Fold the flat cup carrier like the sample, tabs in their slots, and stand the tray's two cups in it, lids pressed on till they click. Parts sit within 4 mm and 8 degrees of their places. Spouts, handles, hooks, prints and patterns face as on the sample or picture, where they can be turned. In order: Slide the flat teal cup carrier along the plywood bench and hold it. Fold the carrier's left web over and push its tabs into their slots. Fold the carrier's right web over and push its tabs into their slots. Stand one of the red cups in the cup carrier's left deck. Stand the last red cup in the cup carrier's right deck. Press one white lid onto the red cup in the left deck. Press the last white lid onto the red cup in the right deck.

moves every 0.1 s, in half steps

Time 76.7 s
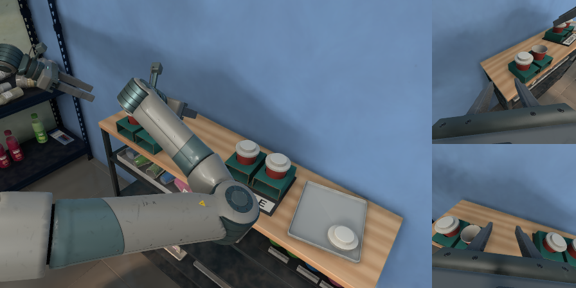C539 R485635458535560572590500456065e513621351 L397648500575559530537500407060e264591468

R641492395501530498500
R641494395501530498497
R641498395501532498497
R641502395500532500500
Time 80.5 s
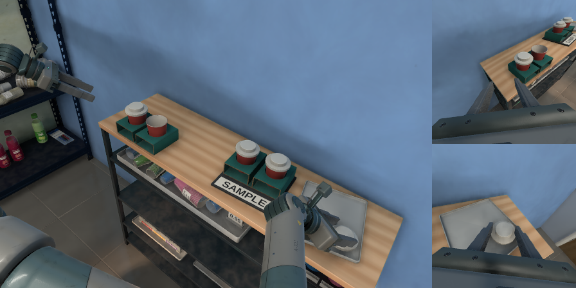C539 R596671380575559529536500407062e519613280 L397648500575559530537500407060e264591468

R515516506
hold
hold
hold
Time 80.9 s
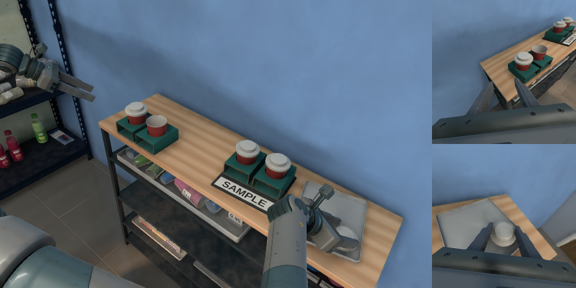C539 R598672380575559529536500407062e520614282 L397648500575559530537500407060e264591468

R498498499500500500485
hold
hold
hold
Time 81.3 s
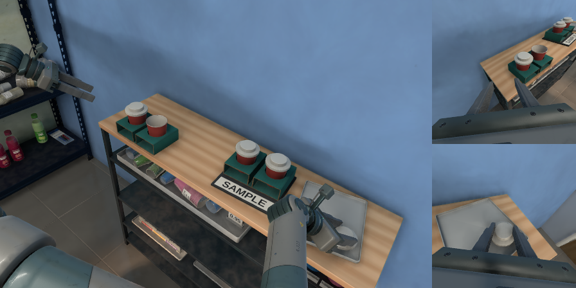C539 R598672380575559529536500407049e520614282 L397648500575559530537500407060e264591468

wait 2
R498488499
R498476499
R498450499
R498428499
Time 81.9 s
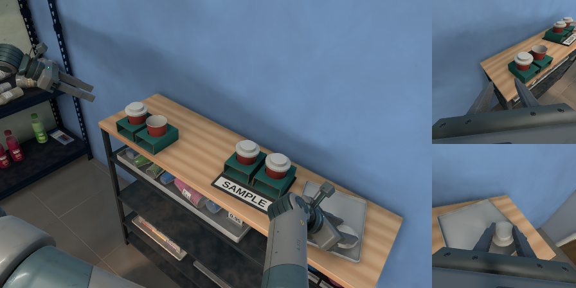C539 R597670381575559529536500407048e520613281 L397648500575559530537500407060e264591468

R490408505501498498500
R478398513500496500500
R454402532500490500500
R430410548500486500500
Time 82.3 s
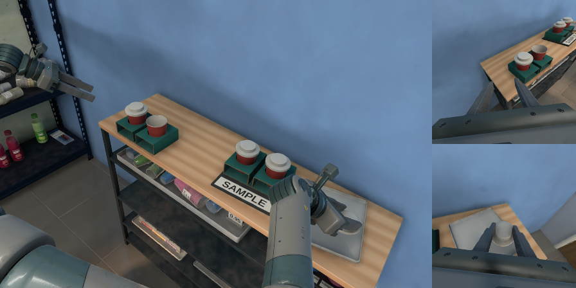C539 R595656382575559531538500407048e520609280 L397648500575559530537500407060e264591468

R402424567500480500500
R384432580500476500500
R370442589500472500500
R366446593500472500500
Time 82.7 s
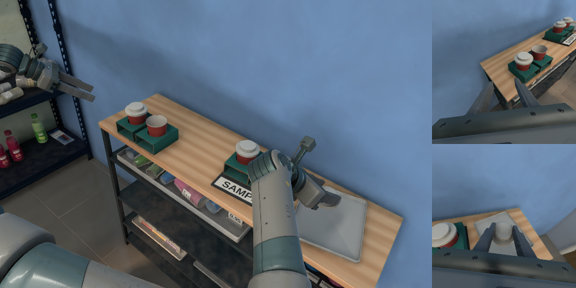C539 R579645394571559539548500412048e521607283 L397648500575559530537500407060e264591468

R363452596500470500500
R361456595500470500500e511510560
R360464597500470500500
R359468596500470500500
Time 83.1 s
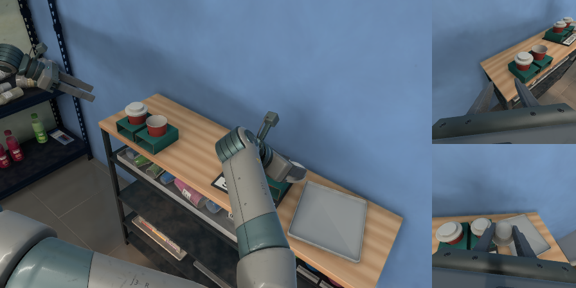C539 R558638408564559550562500421048e523609291 L397648500575559530537500407060e264591468

R358476598500470500500
R358478598500470500500
R358484598500470500500
R357490595500468500500
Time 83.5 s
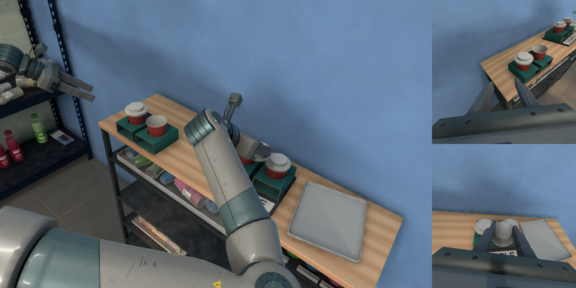C539 R536635424555559559573500432048e524613305 L397648500575559530537500407060e264591468

R354496596500468500500
R355502595502468501500
R354506596501470503500
R357510595502470501500
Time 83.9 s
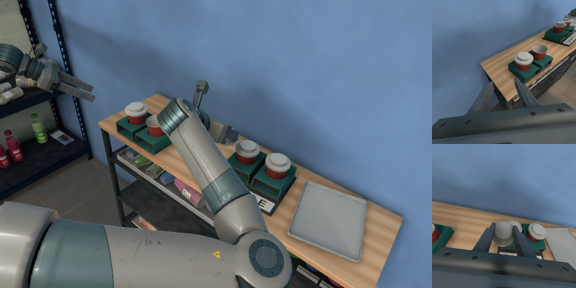C539 R514635439544559567584500445048e522617321 L397648500575559530537500407060e264591468

R357516595500470500500
R357522593500470500500
R357528593500470500500
R358532592500470500500
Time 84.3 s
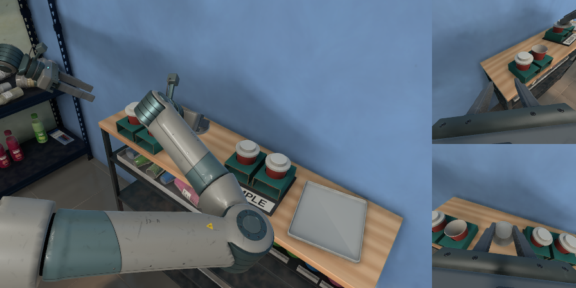C539 R492638454533559573591500459048e517621338 L397648500575559530537500407060e264591468

R361534590502472501500
R365534585502474501500
R376532579500478500500
R389526571500484500500
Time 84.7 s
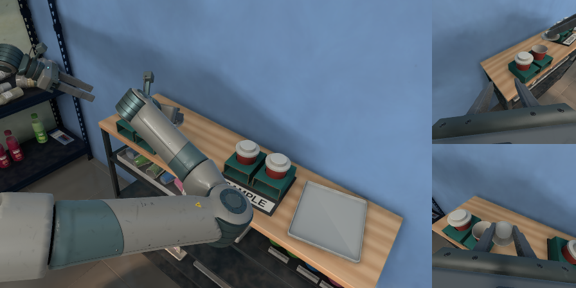C539 R471644468523559577596500472048e510626354 L397648500575559530537500407060e264591468

R412520556
R436512540
R459506523
R477502510
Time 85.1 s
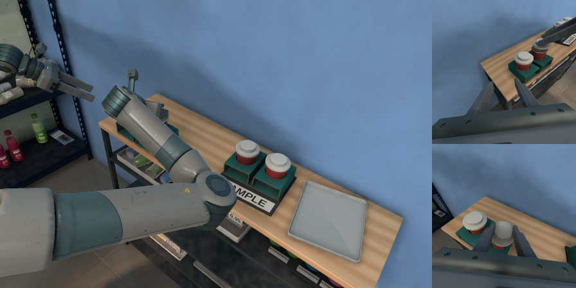C539 R459647475520560578597500476049e503628365 L397648500575559530537500407060e264591468

hold
hold
hold
R501498498
R501498498500498500507
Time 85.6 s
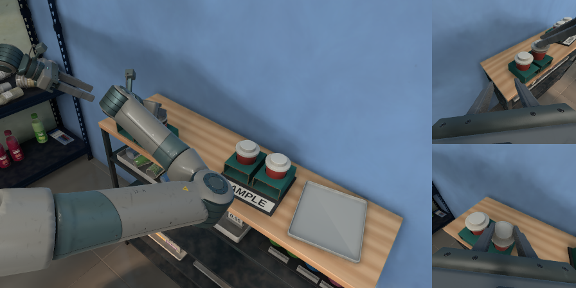C539 R457647476520559578597500476051e502628366 L397648500575559530537500407060e264591468

hold
hold
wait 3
R501498496502500501507
hold
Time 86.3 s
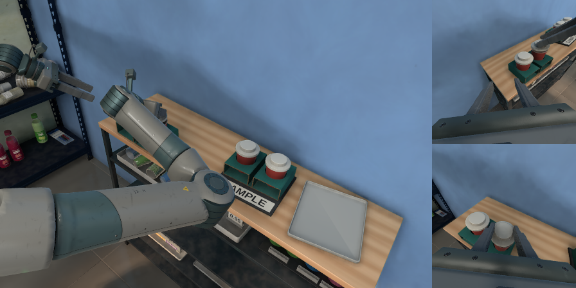C539 R457647476519559578597500477052e502628365 L397648500575559530537500407060e264591468

R502498494
hold
R501498496
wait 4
R501504496
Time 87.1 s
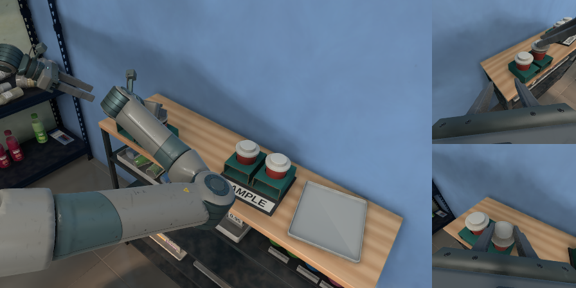C539 R457647476519559579597500477052e503629365 L397648500575559530537500407060e264591468

R503510497
R503520497e497518492
R503524497e494522493
R501528496
